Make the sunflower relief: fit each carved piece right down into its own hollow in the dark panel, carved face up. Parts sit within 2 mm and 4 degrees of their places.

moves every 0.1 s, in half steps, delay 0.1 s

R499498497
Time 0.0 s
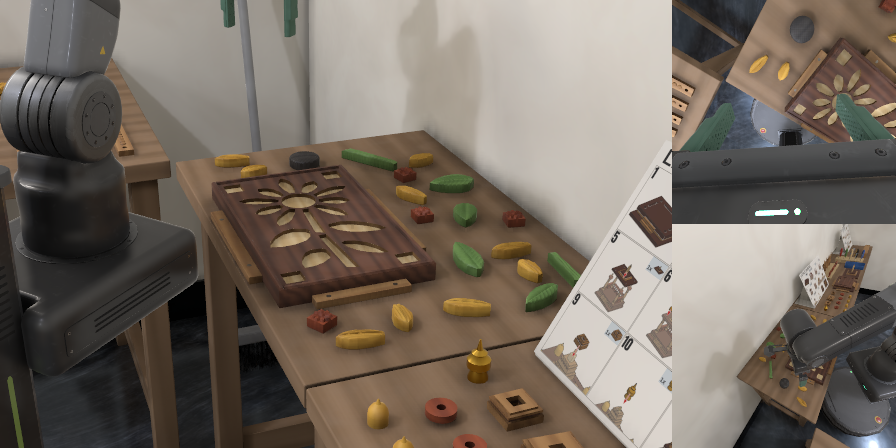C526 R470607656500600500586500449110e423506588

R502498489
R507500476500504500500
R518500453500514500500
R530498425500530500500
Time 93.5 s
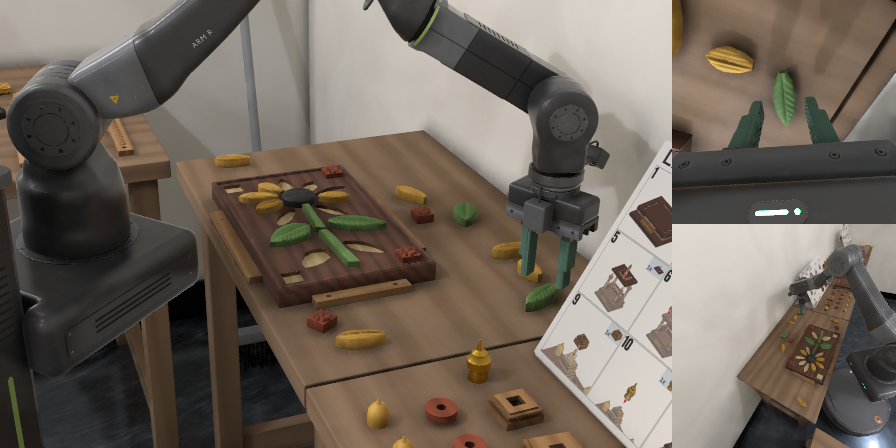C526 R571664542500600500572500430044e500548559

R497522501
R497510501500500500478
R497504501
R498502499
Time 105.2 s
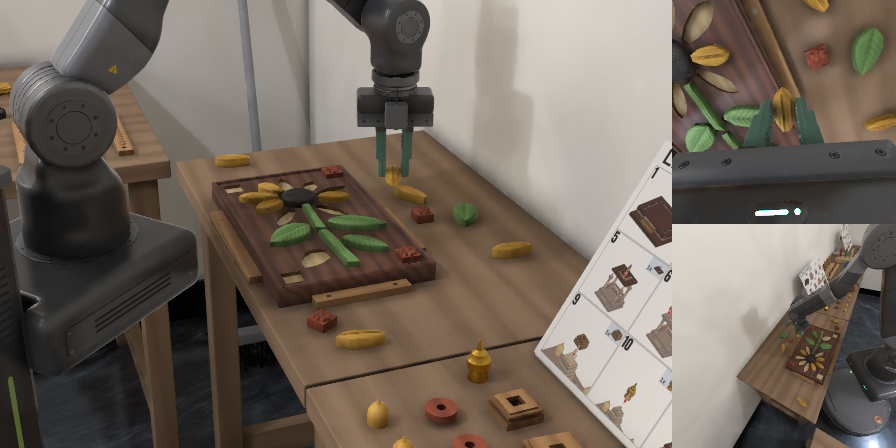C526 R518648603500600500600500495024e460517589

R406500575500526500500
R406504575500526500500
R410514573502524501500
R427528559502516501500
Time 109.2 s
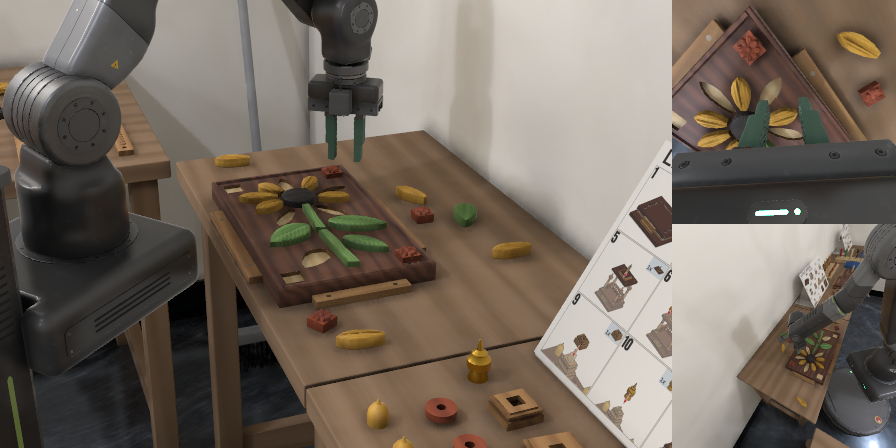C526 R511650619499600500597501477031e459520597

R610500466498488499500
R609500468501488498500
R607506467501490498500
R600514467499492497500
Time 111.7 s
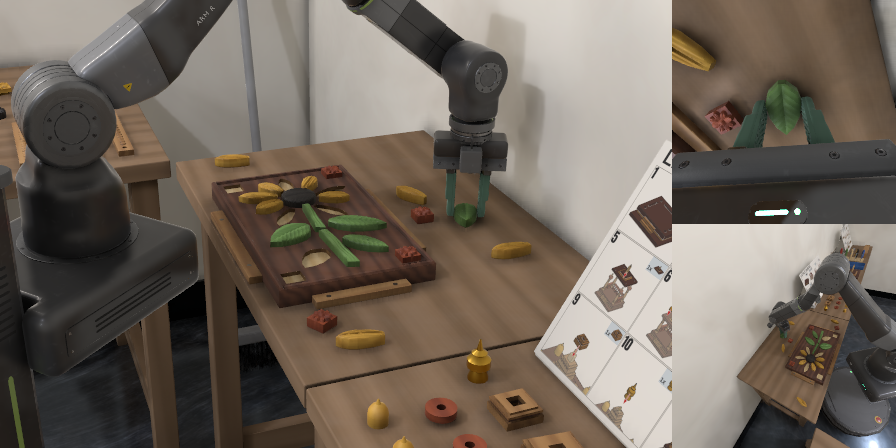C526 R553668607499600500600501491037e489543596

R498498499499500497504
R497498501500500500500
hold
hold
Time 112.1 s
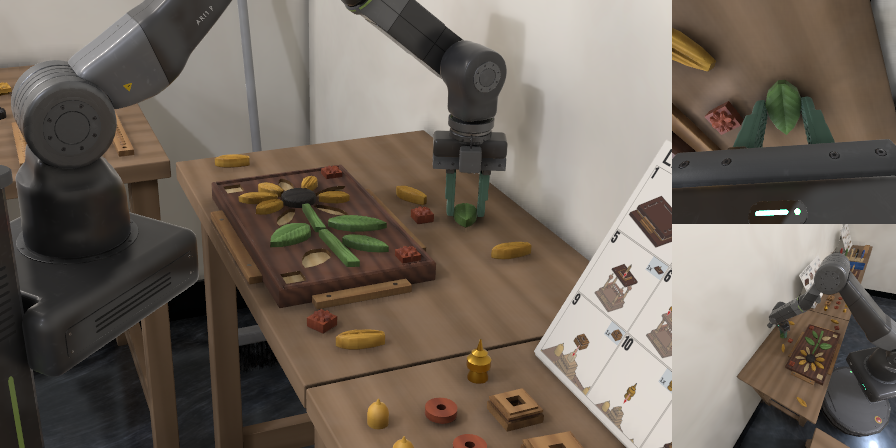C526 R553668607500600500600500491037e489543596

R498482499
R497460498
R488432493
R477416484500504500500
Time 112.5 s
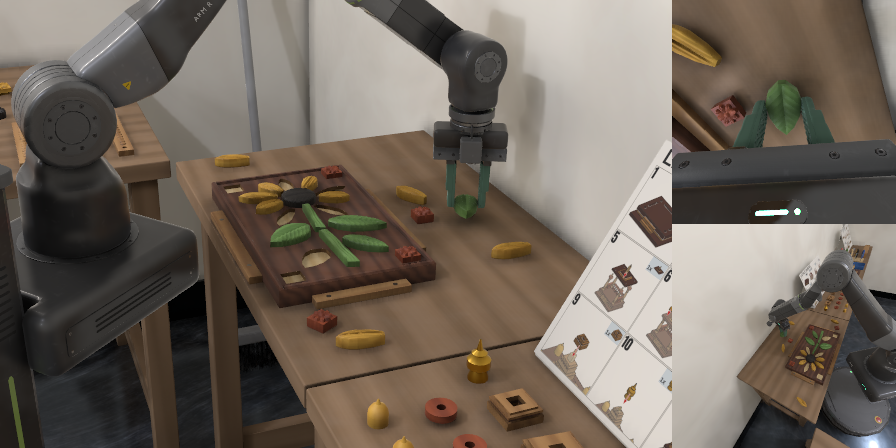C526 R552660607500600500600500491037e485538594

R449424461500510500500
R423446442500514500500
R408470431500516500500
R405486429499516502500
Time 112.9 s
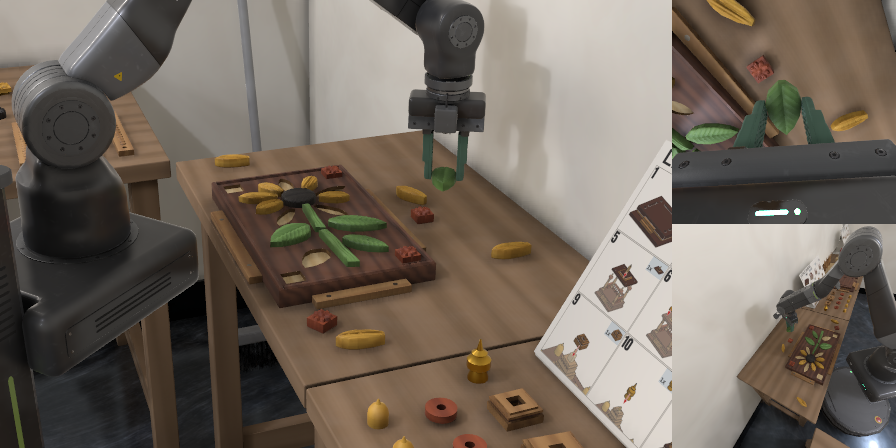C526 R537648595501600500598499482037e472524586

R403496428499516502500
R404498426499516502500
R402498425500516500500
R401500427500516500500
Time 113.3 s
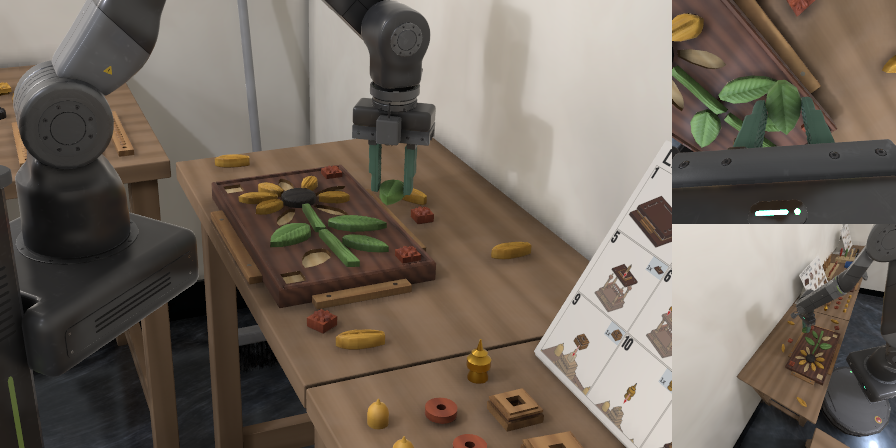C526 R516648579500600501595500470037e460515577

R403506428499516502500
R410514432499514502500
R427528446498510499500
R446540462498506499500
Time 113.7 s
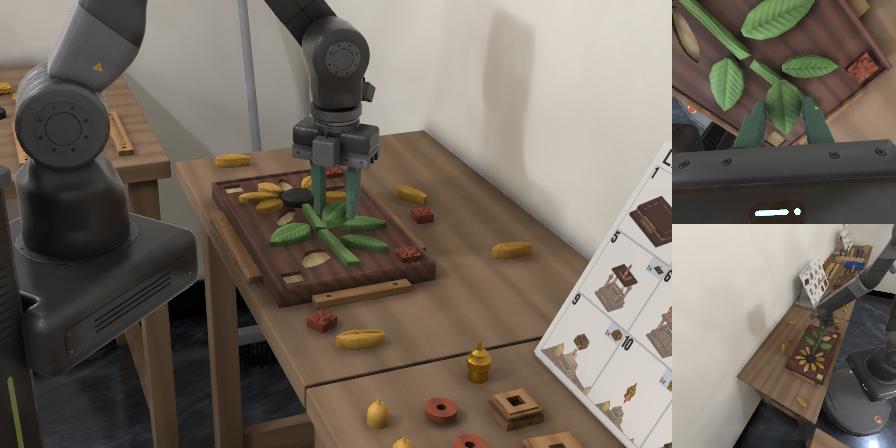C526 R497651565501600500592500460037e454511571

R472540481
R491532492
R498518499
hold
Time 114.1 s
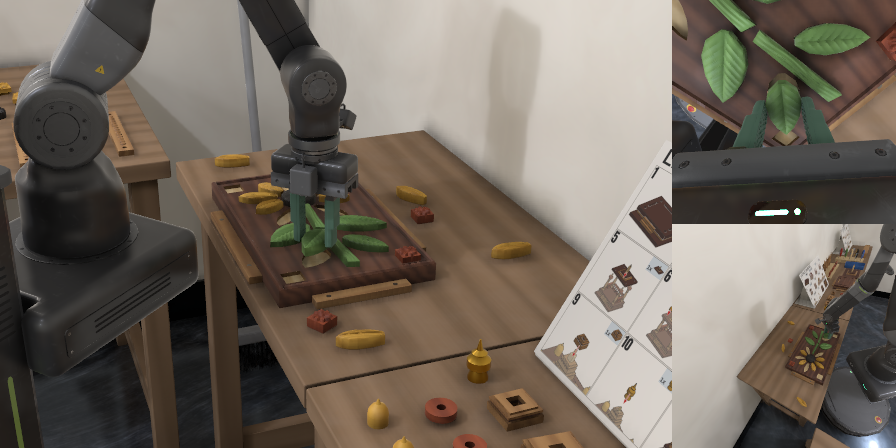C526 R494658562500600500591500459037e460514571

hold
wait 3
R499500502
hold
hold
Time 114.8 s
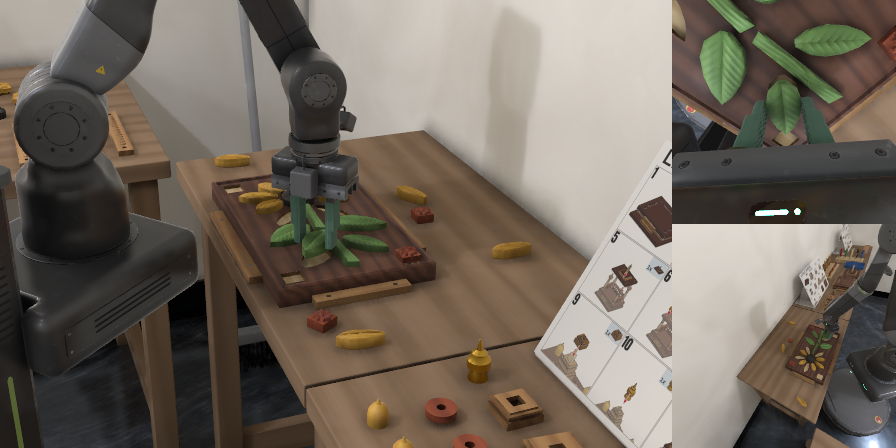C526 R494659562500600500591500459037e460514571

hold
R499502502500502500500
R499506502
R498510499
R498510499
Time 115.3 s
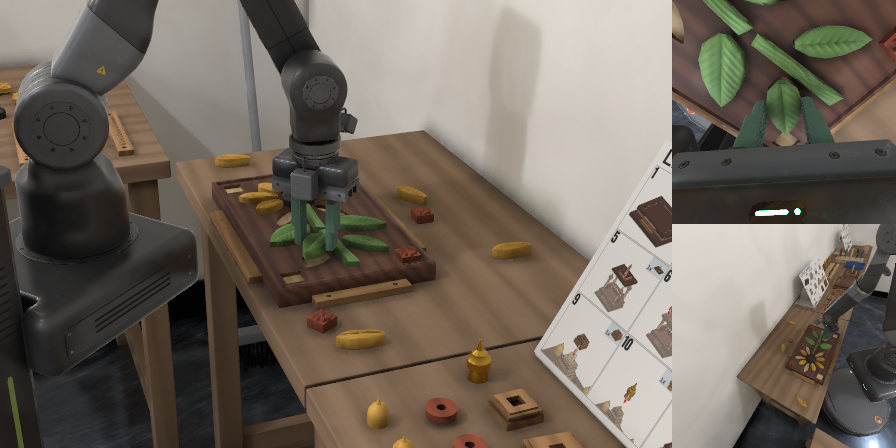C526 R494660562500600500591500458037e462515572

R499510502
R499510502
R497510501
R497510501
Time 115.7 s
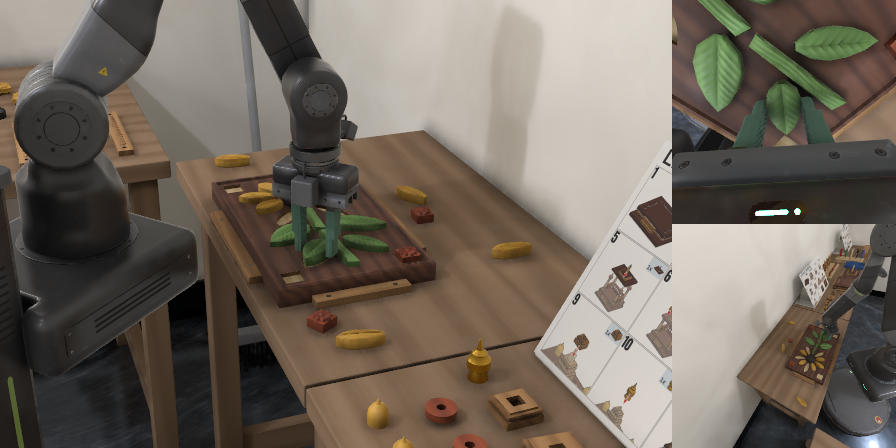C526 R494662562500600500591500458037e465516573

R500508500
R500504500
hold
hold
R498500499500500500515
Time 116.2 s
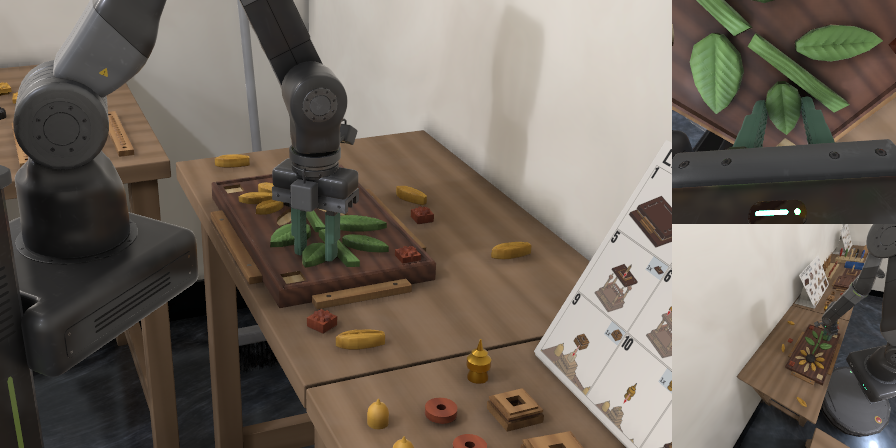C526 R494663562500600500591500458037e466517573

R498500499500500500505
hold
R499498502
hold
R500498500
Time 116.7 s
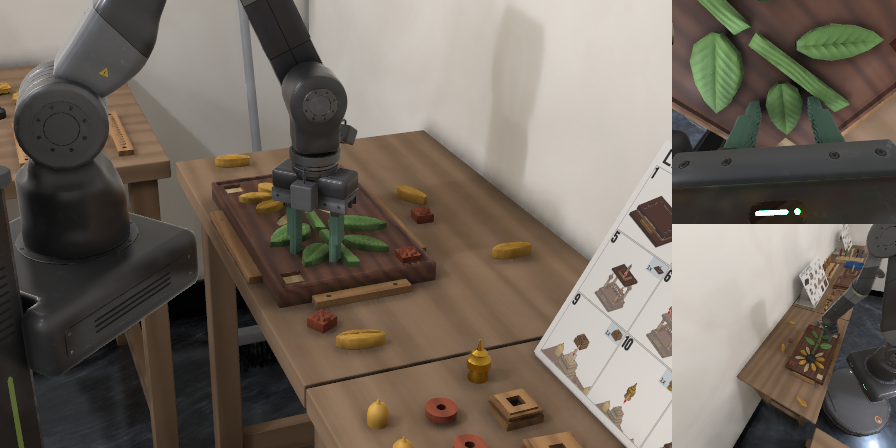C526 R494663562500600500591500458042e466517573

R498496499
R497490501
R497480501
R498468496500502500500
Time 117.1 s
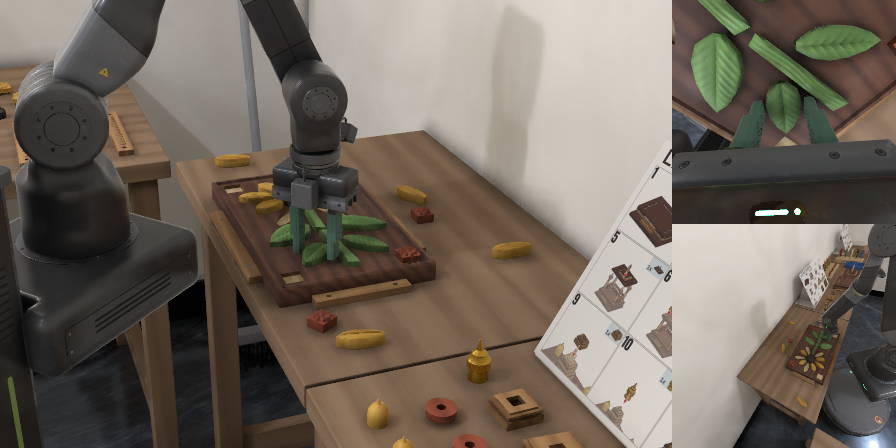C526 R494662562500600500591500458042e463515572

R501452475500506500500
R502444448500512500500
R503458419500518500500
R505478399500522500505
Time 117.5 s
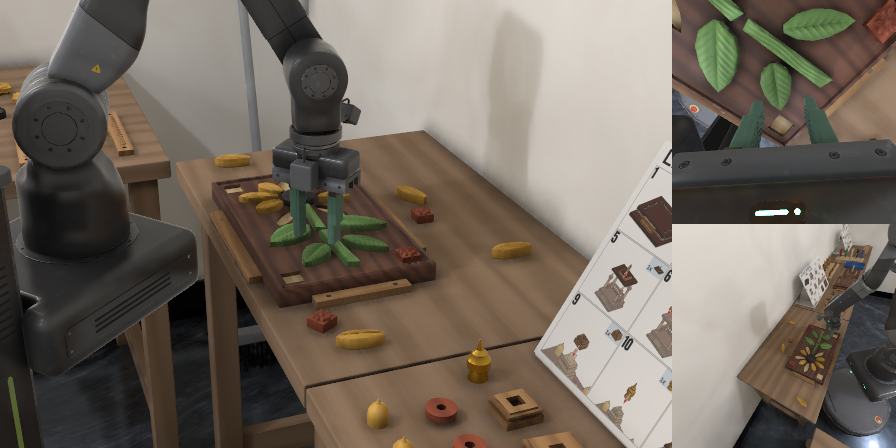C526 R494653557500600500589500454042e455511567

R507498391500522500500
R507512396497520501500
R506530418497516501500
R502542445497512501497
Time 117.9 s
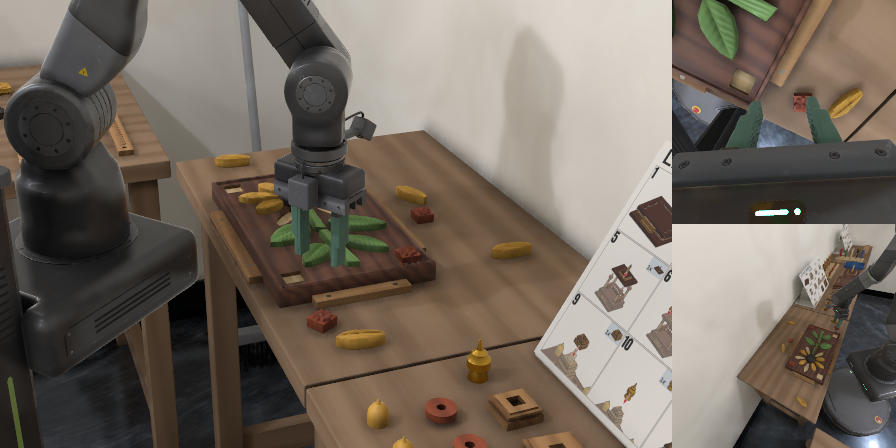C526 R496651534500600501580500440047e456511555

R500538472
R500528493498502499500
R499514502
hold
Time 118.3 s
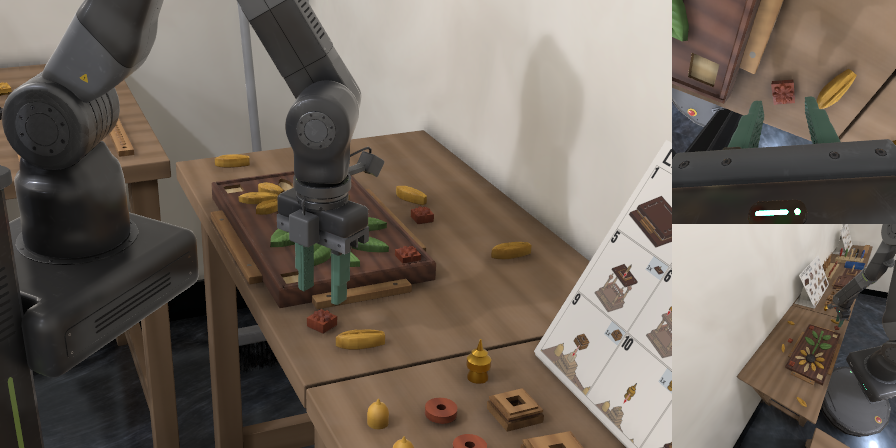C526 R496660526500600500577500436044e465517549

hold
hold
hold
R497512501
R497526501
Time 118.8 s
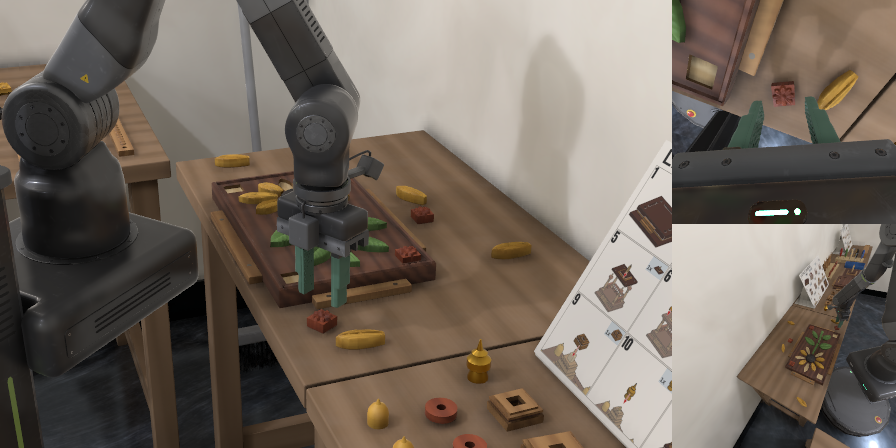C526 R496661526500600500577500436044e466517549

R500532500
R499528502
R497520501
R497510501500500500478
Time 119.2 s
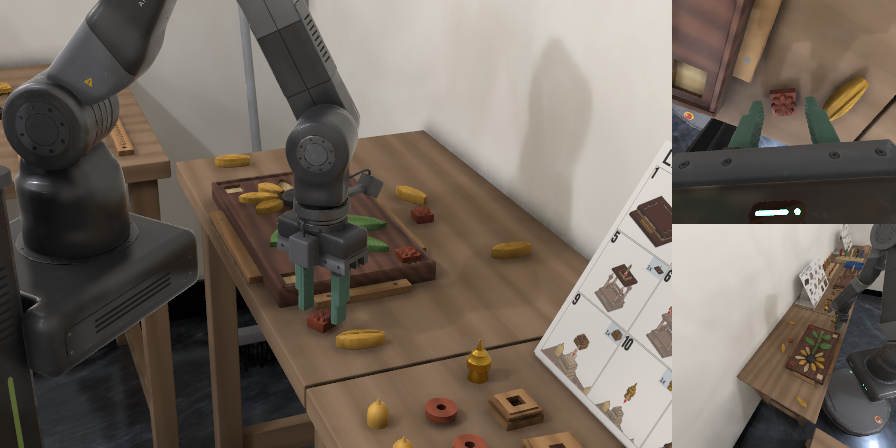C526 R496667526500600500577500436044e472521548

R500504500
R499502502
hold
hold
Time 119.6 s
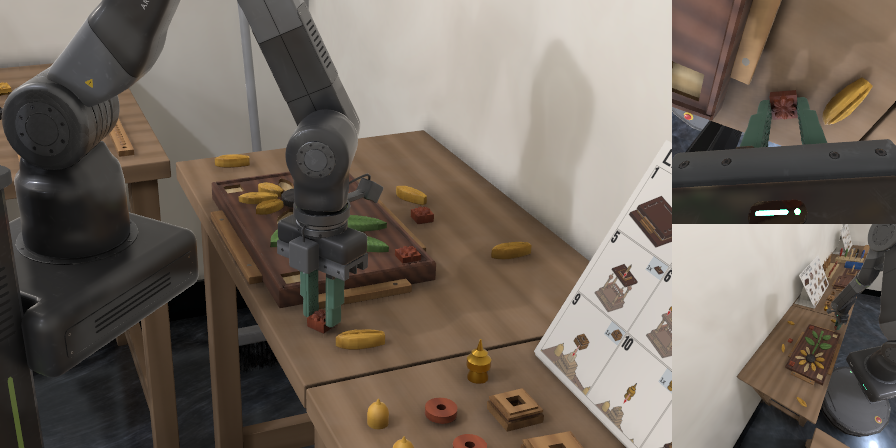C526 R496668526500600500577500436027e473522548

hold
R500500500500500500493
R500500500500500500504
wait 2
R497482501
R496460502500502500500
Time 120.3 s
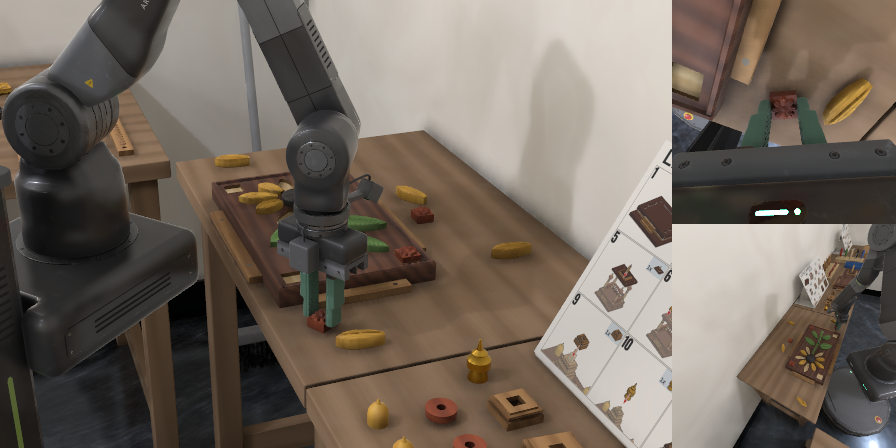C526 R496668526500600500577500436027e473522548

R493432512500514500500
R487416527500530500500
R472432560500546500500
R458466589500556500500
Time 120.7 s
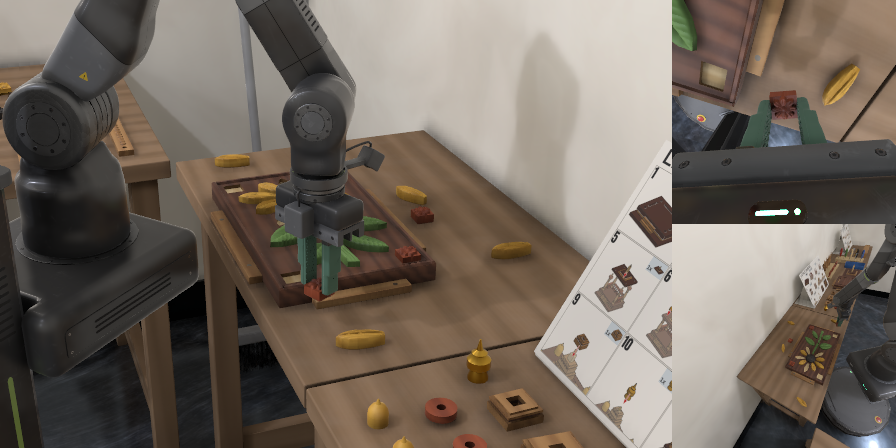C526 R495654529500600500569500427027e459513552

R459506587500552500500
R468532567502540501500
R483538537502524501500
R495532513
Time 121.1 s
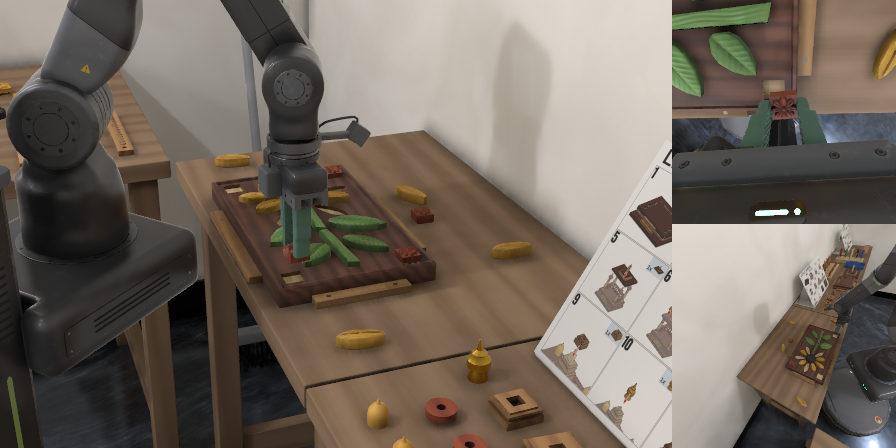C526 R487654547500600500535500407027e455511562

R499518502
R497506501
hold
hold
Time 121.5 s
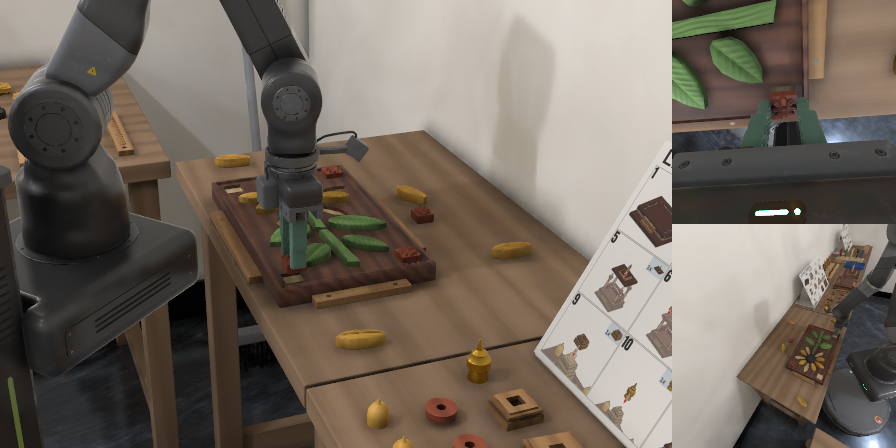C526 R486658548500600500534500406027e458512563

hold
R499502502
R497508501
R497510501
R497510501
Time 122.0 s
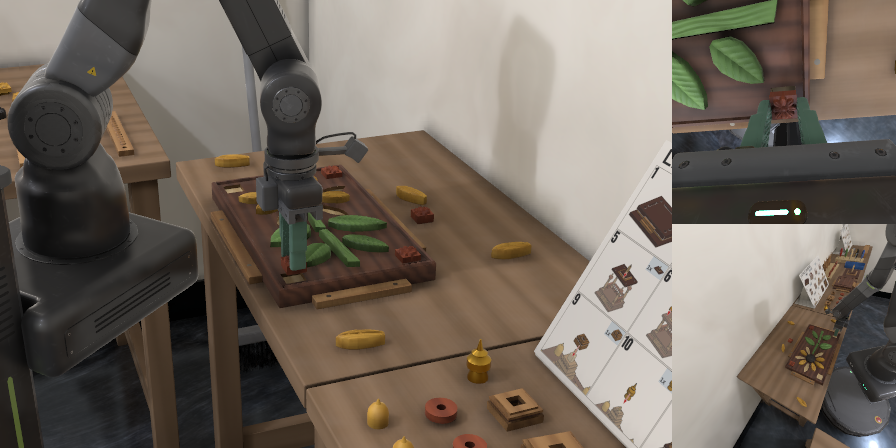C526 R486659548500600500534500406027e460513563

R499510502
R500510500
R498510499
R497512501
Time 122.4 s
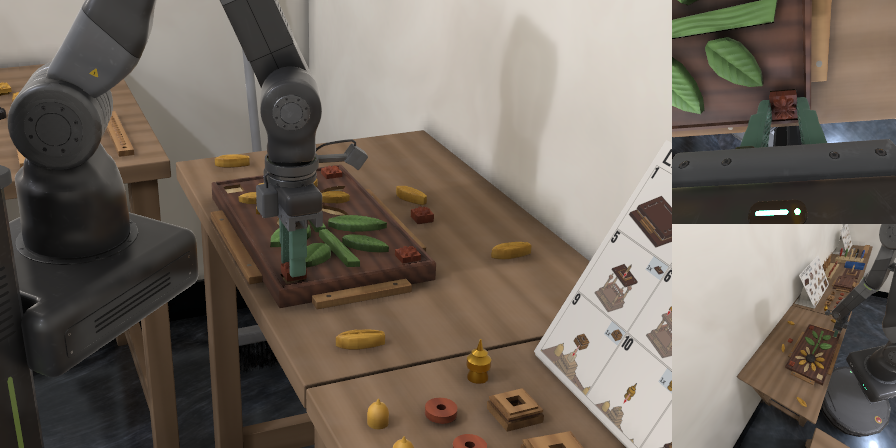C526 R486661548500600500534500406027e463515563

R499510502
hold
hold
R499500502500500500514
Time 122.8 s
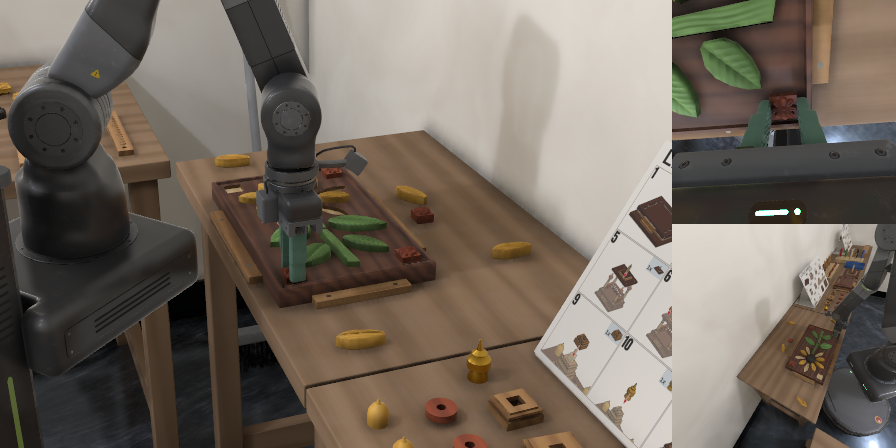C526 R486663548500600500534500406027e464515563

R499500502500500500507
hold
R497498501
hold
hold
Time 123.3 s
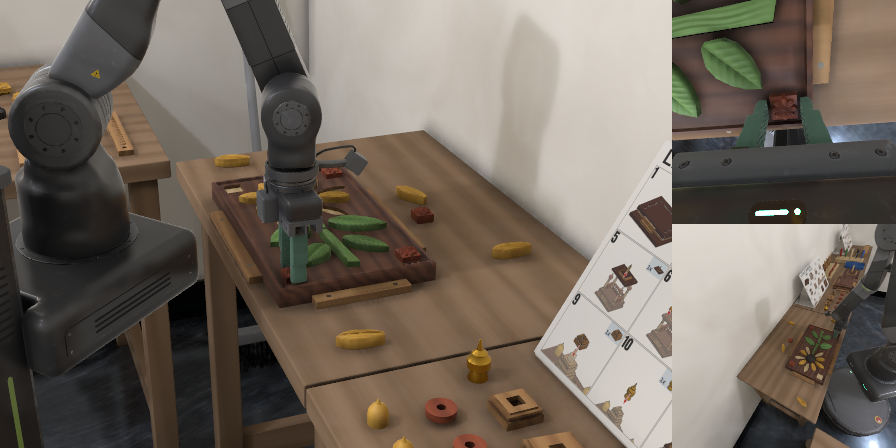C526 R486663548500600500534500406034e464515563

R500494500
R500490500
R498480499
R500468496
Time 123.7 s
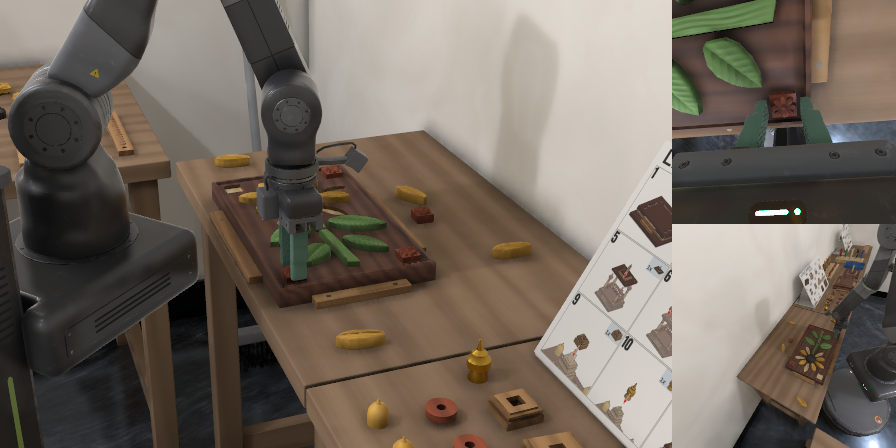C526 R486660548500600500534500406034e461514563

R514454476500506500500
R531448451500512500504
R547462426498514499500
R556480410498516499500
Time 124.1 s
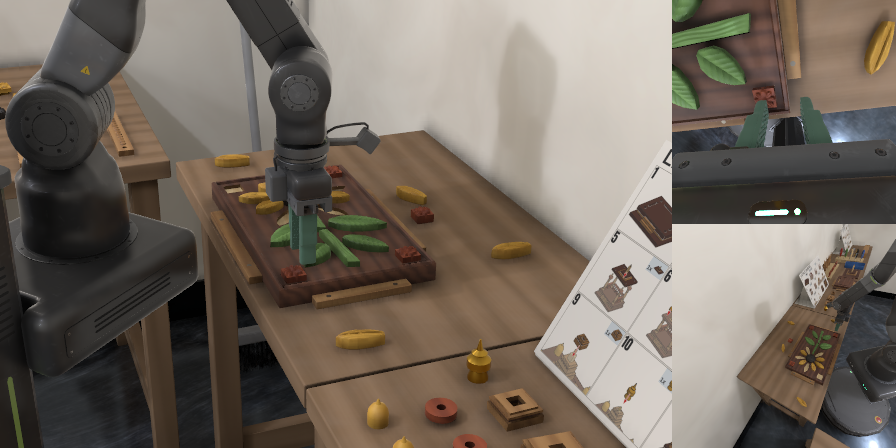C526 R493651537500600500527500404034e454510557

R559498405498518499500
R556512410498518499500
R545530429498514499500
R531540451497508498500
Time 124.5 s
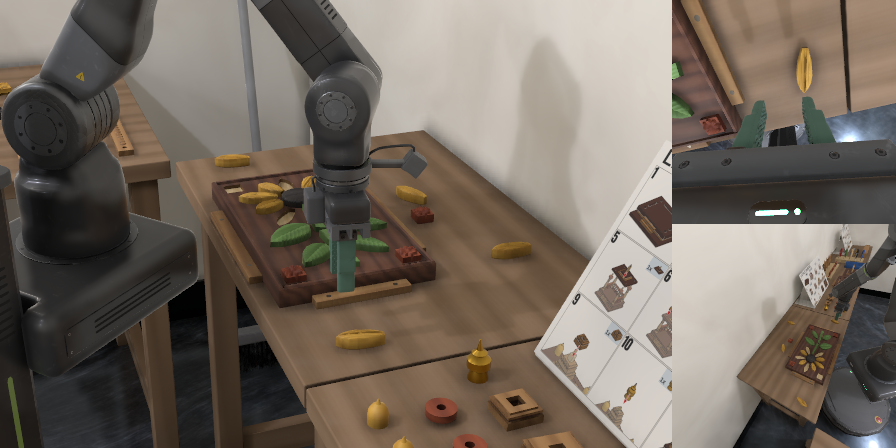C526 R505653518500600500515500401038e464516546

R515538474
R504528493498502499500
R499514502
hold
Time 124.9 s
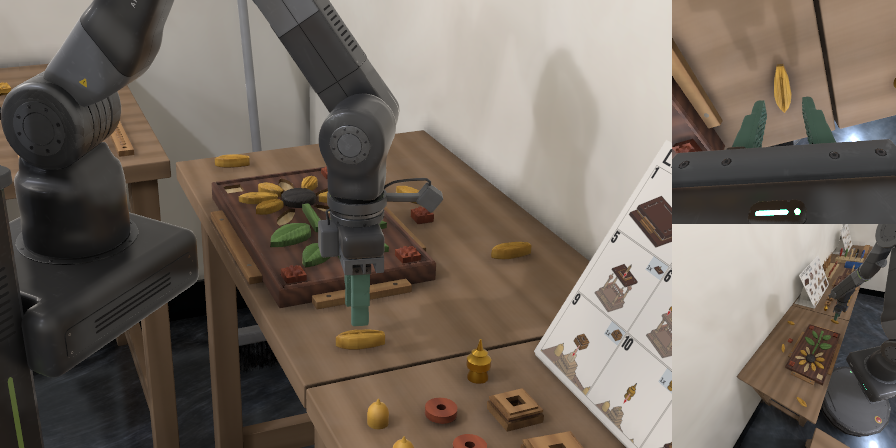C526 R507660515501600499513499401038e470520543

R499500502
hold
R499502502
R499514502
R500526500
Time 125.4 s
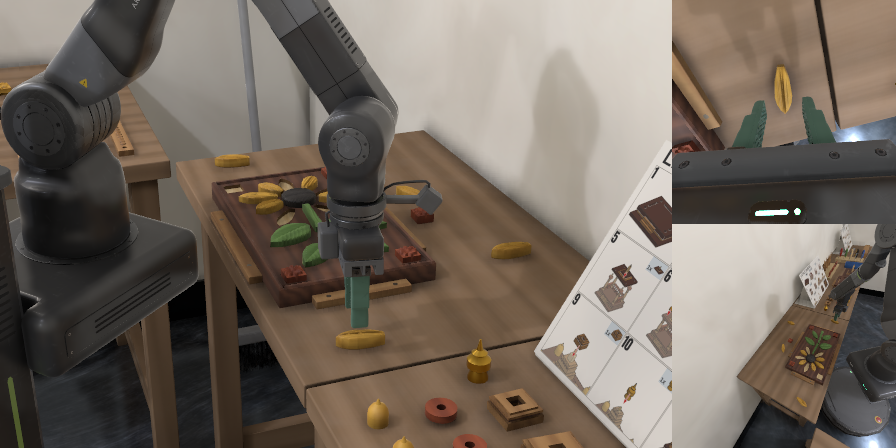C526 R507660515501600498513498401038e471521543

R500532500
R499532502
R499522502
R499512502500500500478
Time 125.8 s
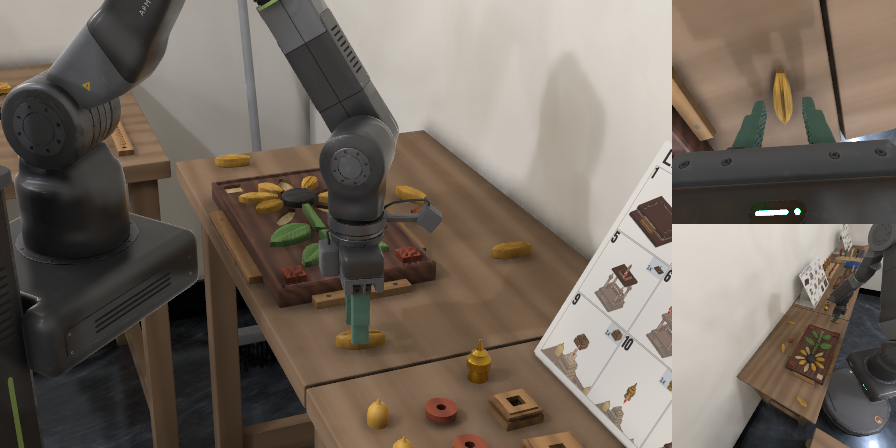C526 R507667515501600498513498401038e476525542

hold
R499502502
hold
hold
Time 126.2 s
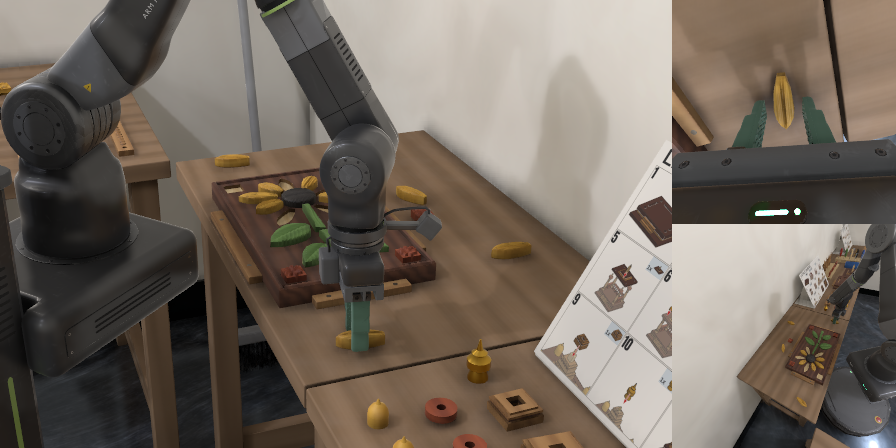C526 R507668515501600499513498401024e477526541

hold
hold
R497500501500500500494
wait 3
R500484500
R499464502500498500500
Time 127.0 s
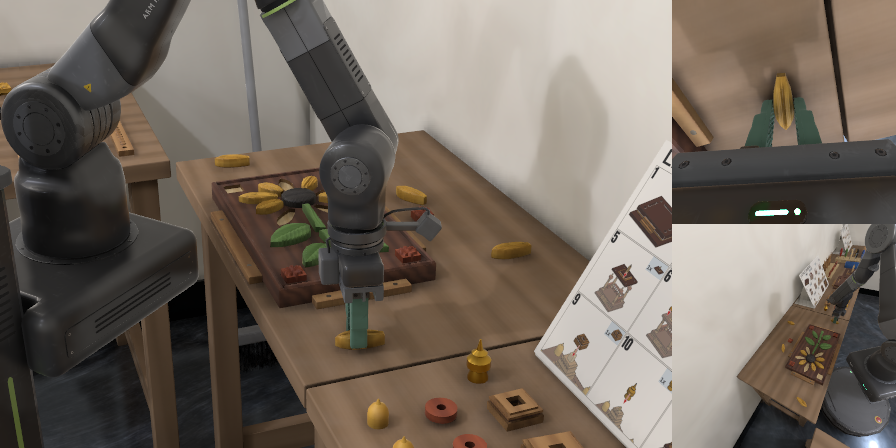C526 R507668515501600499513499401021e476525542

R495436509500496500500
R491418523500490500500
R482424554499476502500
R472446585499462502500
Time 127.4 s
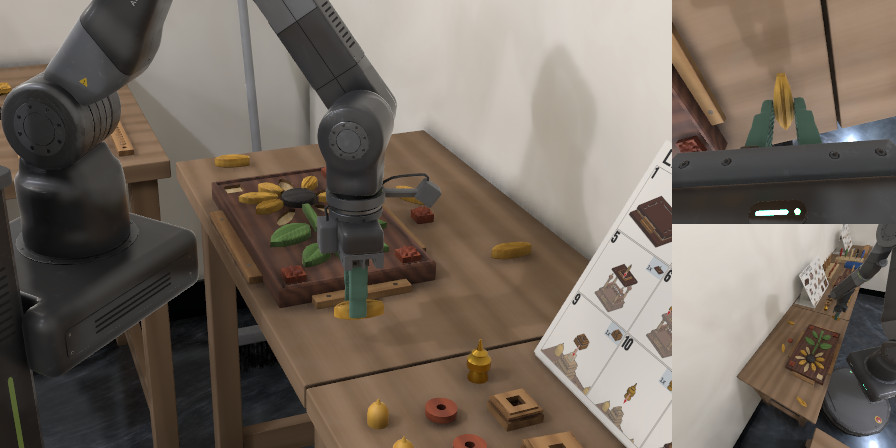C526 R506654519501600498519498402021e463515548

R465470605502454501500
R464486611502452501500
R464496611502452501500
R463500612502452501500
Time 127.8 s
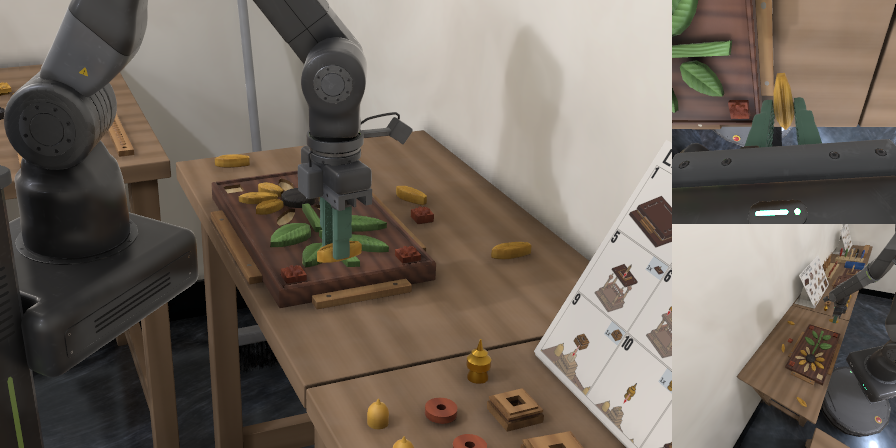C526 R499648541501600498551498414021e453510561

R463502612502452501500
R462500614503452502500
R462500614503452502500
R463502612502452501500
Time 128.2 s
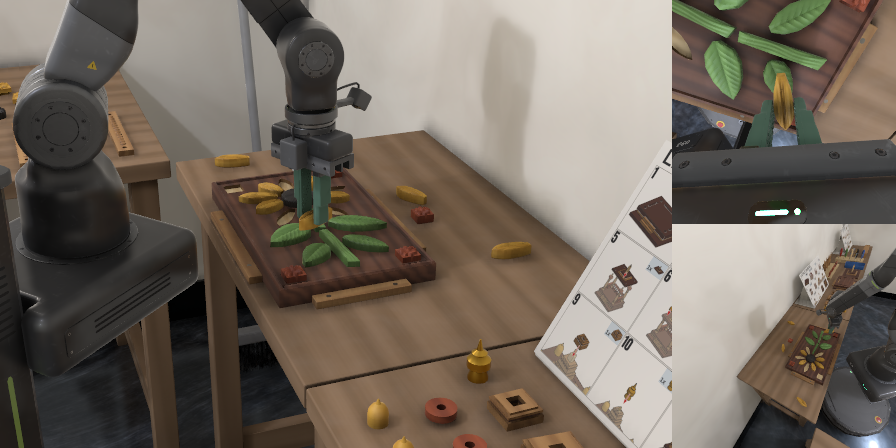C526 R492648563500600499576499435021e448508569

R464508611502454501500
R465516605503458502500
R473532583504470500500
R482542559503482499500
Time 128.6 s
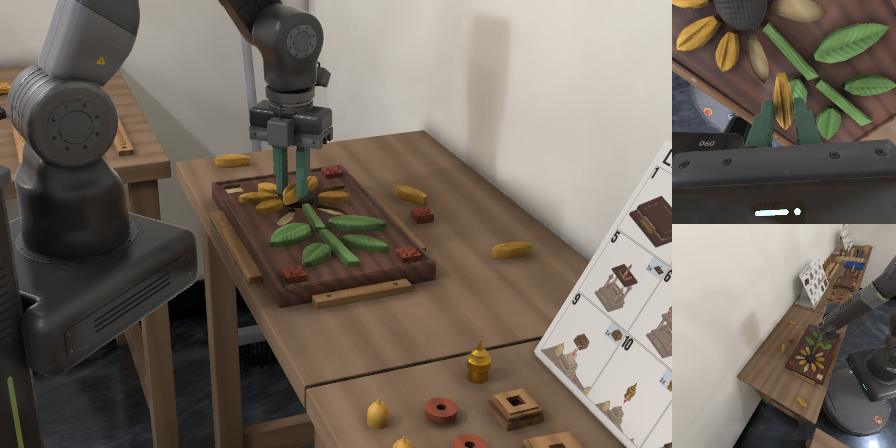C526 R483650589500600499594500467021e444509584

R491540532
R497532510502498501500
R497518501
R498506499
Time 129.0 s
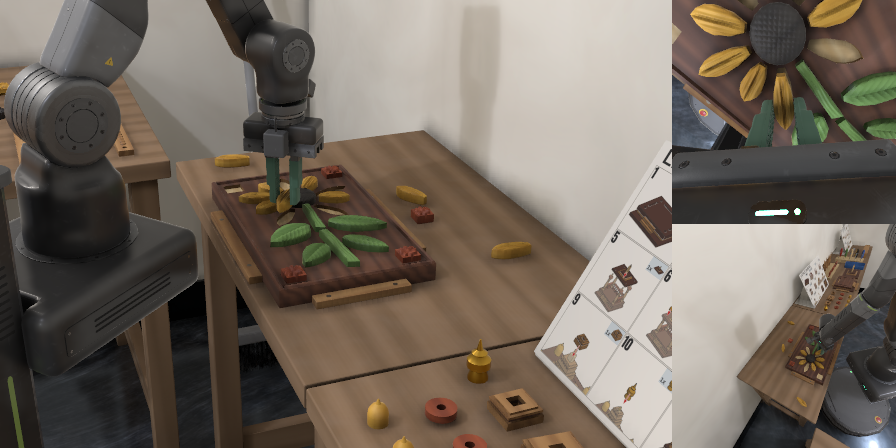C526 R482658595500600500596500472021e449513590

hold
hold
hold
R500502500
R500506500
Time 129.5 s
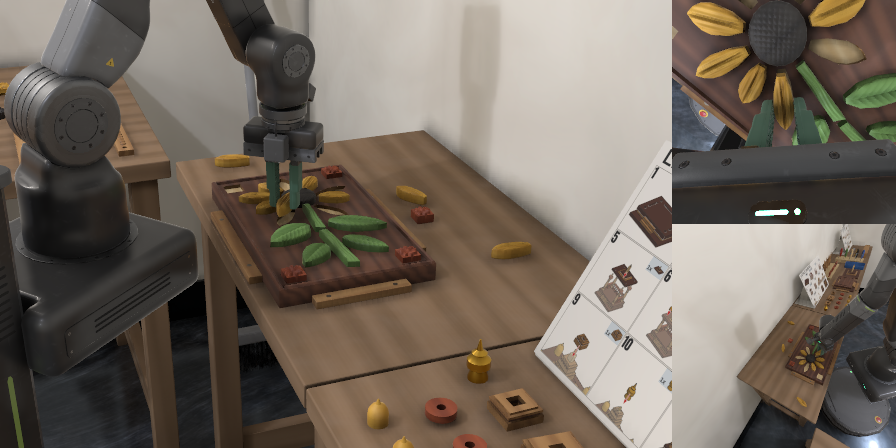C526 R482659594500600500596500472021e450513591

R500510500
R498510499
R498510499
R498512499
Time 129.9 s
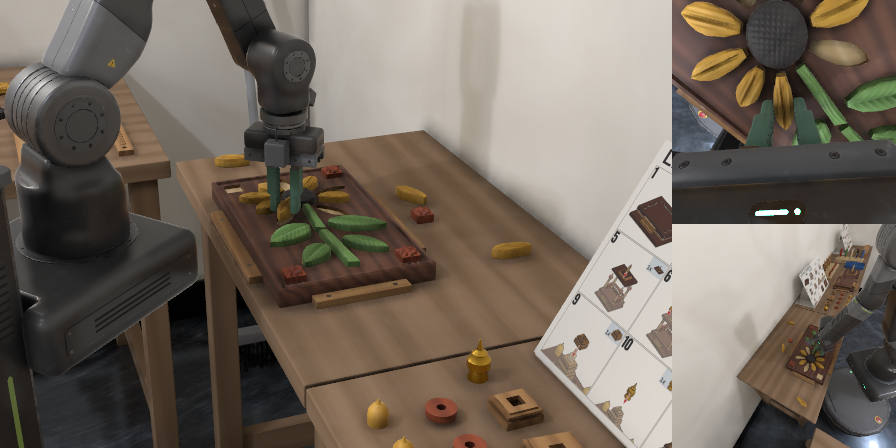C526 R482661594500600500596500472021e452515592

R498512499
R498510499
R498508499
hold
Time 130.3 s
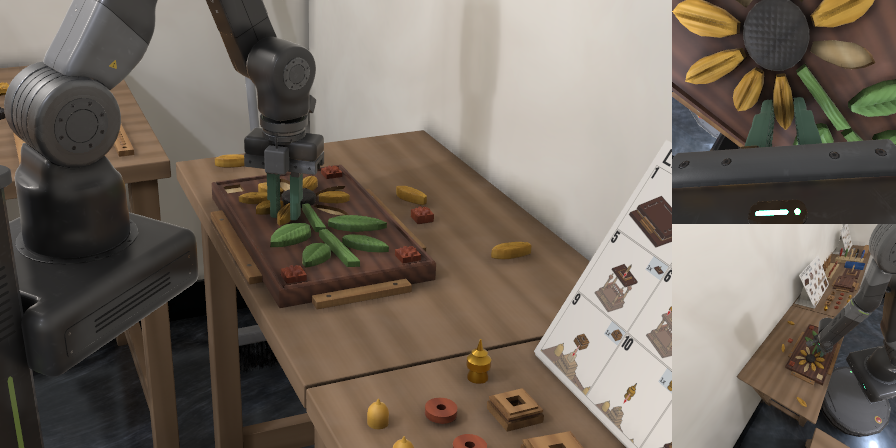C526 R482663594500600500596500472021e455516594

hold
R500500500500500500514
R500500500500500500506
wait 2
R498498499
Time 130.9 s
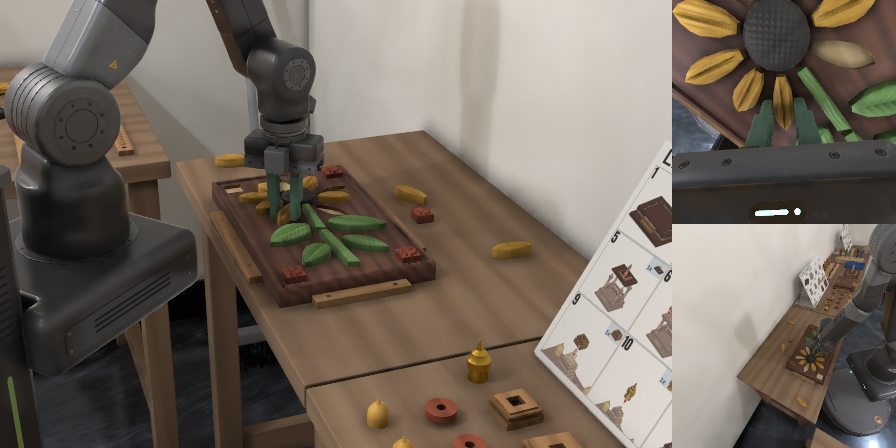C526 R482664594500600500596500472035e455517594

hold
R498494499
R500490500
R500478500
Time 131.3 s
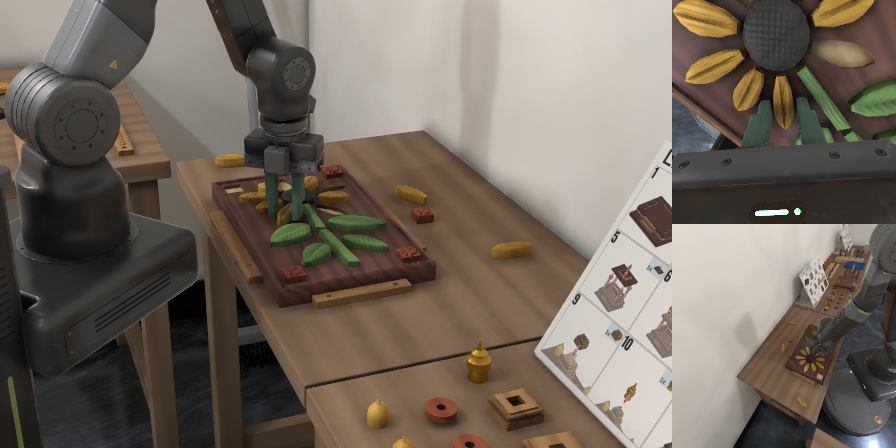C526 R482663594500600500596500472027e454516593

R504464498
R533450491500510500500
R566444485500522500511
R595460479500532500500
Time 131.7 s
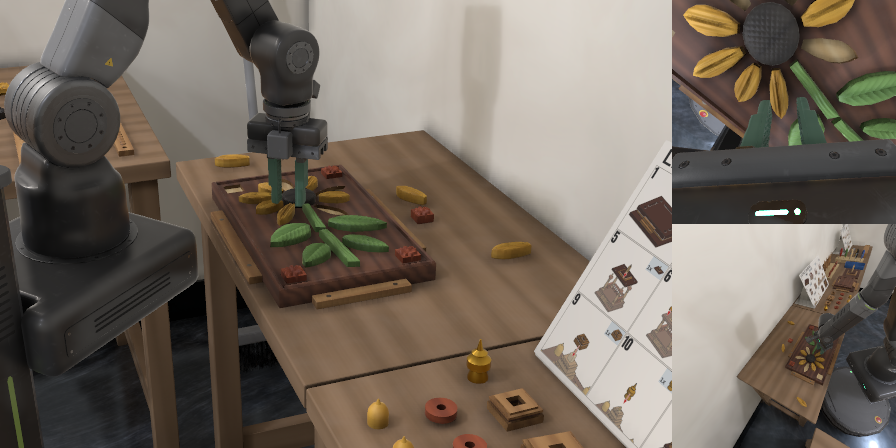C526 R487654593500600500594500467027e449511585

R612480474498540499500
R620494472498546499500
R620498472500546500500
R618500471500546500500
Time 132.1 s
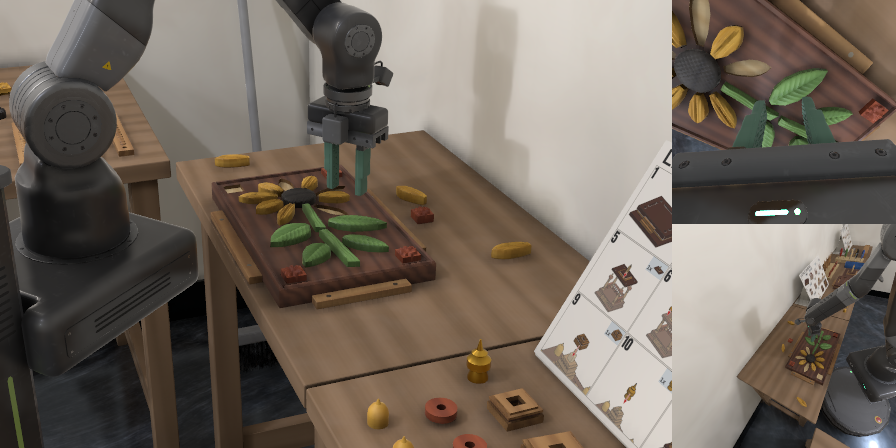C526 R512650588500600500580500440038e461516581

R617500473498546499500
R617500473499546497500
R617500473499546497500
R617504473498546499500
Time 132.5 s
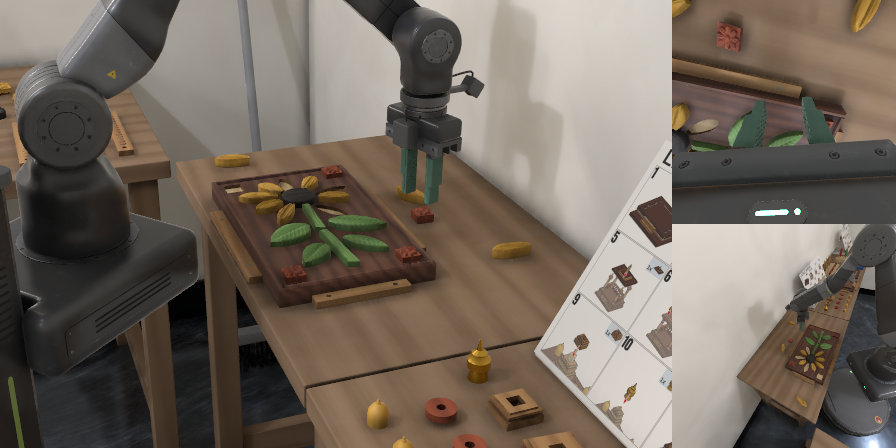C526 R538650581500600500554500416038e477526579

R612510474500542500500
R594524478501530498500
R570536483499518497500
R537536491499510497500
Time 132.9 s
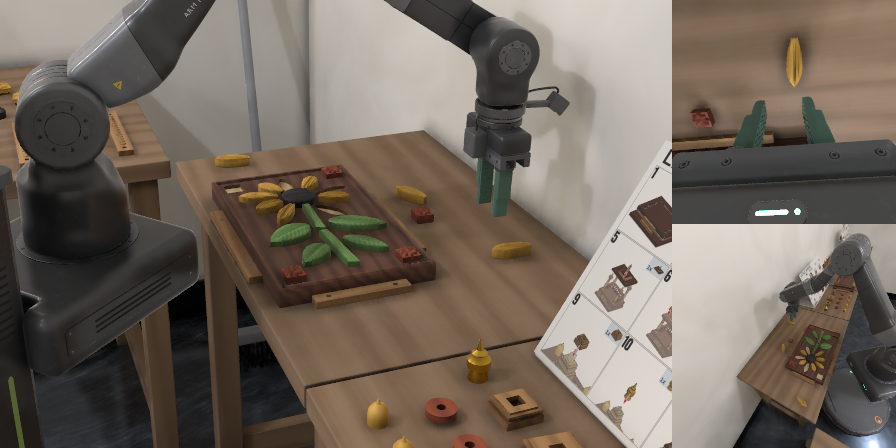C526 R561654576499600500529500404038e491539577

R511530497
R498516499
hold
hold
